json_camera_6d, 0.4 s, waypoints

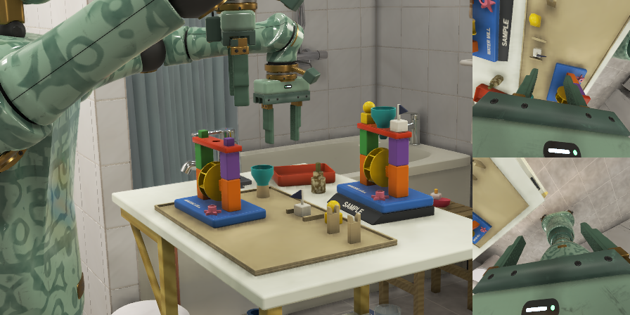R 4 -97 1137, 4 98 21, 6 21 -98, 110. L 96 -45 1595, 2 98 21, -87 12 -47, 52. Base. Camera 485, -4 -98 -21
{"right": {"position": [0.004, -0.097, 1.137], "rotation": [0.997, -0.050, 0.054, 0.064, 0.208, -0.976], "gripper": 0.110}, "left": {"position": [0.096, -0.045, 1.595], "rotation": [0.487, 0.174, -0.856, -0.873, 0.123, -0.472], "gripper": 0.052}, "base": [0.000, 0.000, 0.000]}

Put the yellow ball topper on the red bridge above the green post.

{"right": {"position": [0.004, -0.097, 1.137], "rotation": [0.997, -0.050, 0.054, 0.063, 0.209, -0.976], "gripper": 0.110}, "left": {"position": [0.202, 0.065, 1.573], "rotation": [0.494, 0.165, -0.853, -0.869, 0.133, -0.478], "gripper": 0.052}, "base": [0.000, 0.000, 0.000]}
